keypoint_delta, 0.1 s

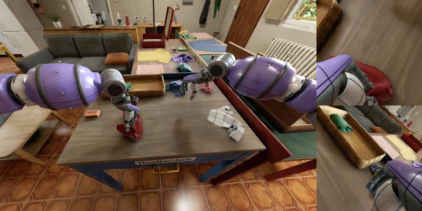R 155 358 444, 0 100 0, -50 0 87, 52, tips 15 13 124, 21 80 125, 4 81 125, -13 81 121. L -127 402 262, -19 86 -47, -32 -51 -80, 4, tips 15 -31 125, 21 -50 126, 3 -50 126, -13 -48 122. Base. Head -5 45. Camera 1266, 0 71 71, 100 0 0

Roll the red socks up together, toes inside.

R500500500502501496497500504t500500500i500500500r500500501 L506510520500484479495483470t501476492i499512495m501507497r500500499 B500500500 E500501
